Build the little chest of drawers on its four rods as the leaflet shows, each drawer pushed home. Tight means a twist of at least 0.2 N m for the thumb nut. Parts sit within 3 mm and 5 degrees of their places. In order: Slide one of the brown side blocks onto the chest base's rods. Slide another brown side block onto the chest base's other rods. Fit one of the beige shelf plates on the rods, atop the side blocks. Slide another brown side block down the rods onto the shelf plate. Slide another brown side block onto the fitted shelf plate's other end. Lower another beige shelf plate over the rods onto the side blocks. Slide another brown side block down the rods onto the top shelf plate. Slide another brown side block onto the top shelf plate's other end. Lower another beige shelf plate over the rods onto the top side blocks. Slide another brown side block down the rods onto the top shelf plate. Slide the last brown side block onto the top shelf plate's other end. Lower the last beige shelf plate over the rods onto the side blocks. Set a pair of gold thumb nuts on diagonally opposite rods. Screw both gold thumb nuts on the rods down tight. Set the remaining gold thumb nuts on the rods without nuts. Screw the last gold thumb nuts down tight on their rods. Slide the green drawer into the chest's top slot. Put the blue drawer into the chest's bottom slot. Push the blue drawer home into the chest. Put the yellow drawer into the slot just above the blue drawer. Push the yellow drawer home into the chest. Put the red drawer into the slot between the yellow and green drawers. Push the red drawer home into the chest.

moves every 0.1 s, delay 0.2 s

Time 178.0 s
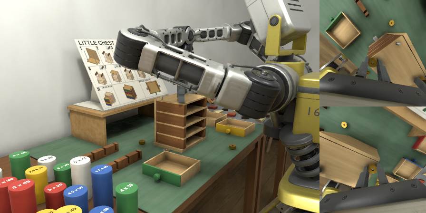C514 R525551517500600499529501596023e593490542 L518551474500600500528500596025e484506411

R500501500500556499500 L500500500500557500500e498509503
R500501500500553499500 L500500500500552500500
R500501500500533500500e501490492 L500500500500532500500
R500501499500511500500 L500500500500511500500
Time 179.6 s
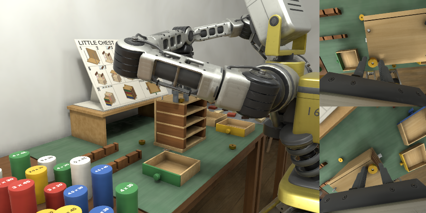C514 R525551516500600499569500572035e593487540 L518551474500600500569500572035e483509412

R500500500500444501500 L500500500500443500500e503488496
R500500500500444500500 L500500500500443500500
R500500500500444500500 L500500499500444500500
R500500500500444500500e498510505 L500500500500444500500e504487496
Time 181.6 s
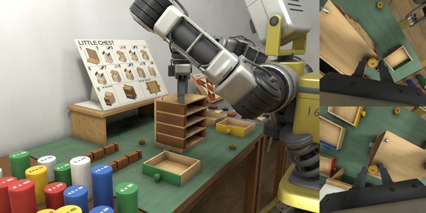C514 R525551517500600499502499400035e589508549 L518551474500600500503500400025e496483407

hold
hold
hold
R500500500500504500500 L500500500500504500500e501499500
R500500500500523500500 L500500500500524500500e497504500
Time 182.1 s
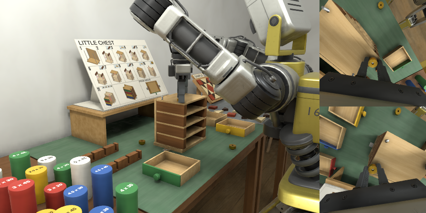C514 R525551517500600499502499400023e589508549 L518551474500600500503500400025e496483407

R500500500500545500500 L500500500500545500500
R500500500500555500500e502490497 L500500500500555500500
R500500500500556499500 L500500500500556500500
R500500500500556499500 L500500500500556500500e491513502
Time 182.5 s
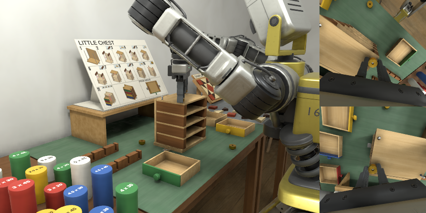C514 R525551516500600499448499415023e589505549 L518551474500600501448500414025e493487407

R500500500500556499500 L500500500500556500500
R500500500500556499500 L500500500500556500500
R500500500500556499500e502489495 L500500500500556500500e494513503
R500500500500556499500 L500500500500556500500
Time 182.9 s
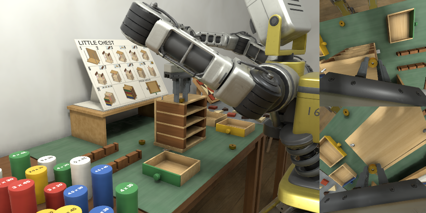C514 R525551516500600499404500473023e590502548 L518551474500600501404500472025e489494408

R500500500500557499500 L500500500500557500500
R500500500500557499500e502488495 L500500500500557500500e495511503
R501500500500556499500 L500500500500556500500
R501500500500556499500 L500500500500556501500
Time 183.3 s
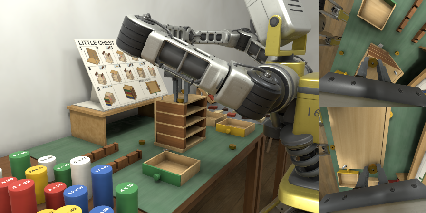C514 R525551516500600499417500555023e591497545 L518551474500600501416500555025e486500409

R501500500500556499500 L500500500500556501500e496511503
R501500500499556499500 L500500500500556500500
R501501500499557499500e502487492 L500500500500557500500
R501501500499557499500 L500500500500557500500
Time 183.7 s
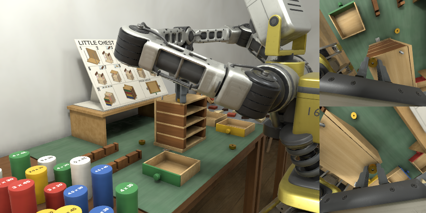C514 R525551516499600500497500600023e592492543 L518551474500600500496500600025e484505411

R501501500499556499500 L500500500500557500500e498508503
R501501499499556499500 L500500500500557500500
R501501499500557499500 L501500500500557500500
R501501499500558499500e501485487 L501501500500556500500
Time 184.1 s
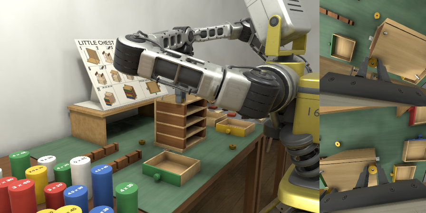C514 R525551517500600499565501576023e593486539 L518551474500600500566500575024e483510413

R500501499500555499500 L500501500500553500500
R500500500500535500500 L500501500500534500500e499504501
R500500501500509500509 L500501500500509500512
R500500501500481500500 L500501500500482500500
